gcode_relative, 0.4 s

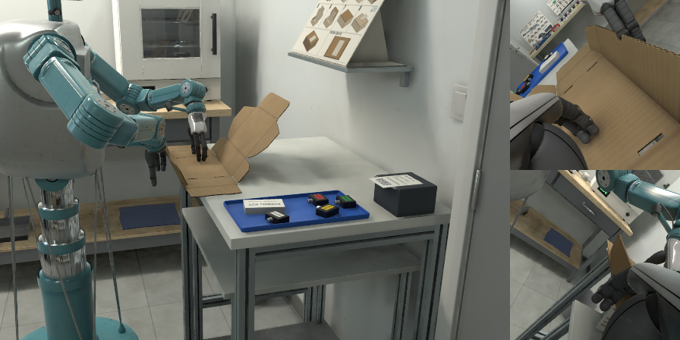R 303 -126 929, 5 15 -99, 25 95 16, 78, tips 15 0 125, 21 93 125, 5 93 125. L 445 38 936, 1 -1 -100, -11 99 -1, 73, tips 16 -1 124, 21 -90 125, 4 -89 125. Base. Camera 226 -1705 1442, 22 93 -30, 97 -23 1

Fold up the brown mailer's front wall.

T1 G91 G1 X37.5 Y1.9 Z36.2 A-4.7 B1.3 C3.2 S78.5
T1 M100 (middle) -1.8 0.7 -0.4
T2 G91 G1 X0.0 Y0.0 Z0.0 A0.0 B0.0 C0.0 S57.9
T2 M100 (thumb) 0.0 2.0 0.8
T2 M100 (index) 0.1 -2.0 -0.7
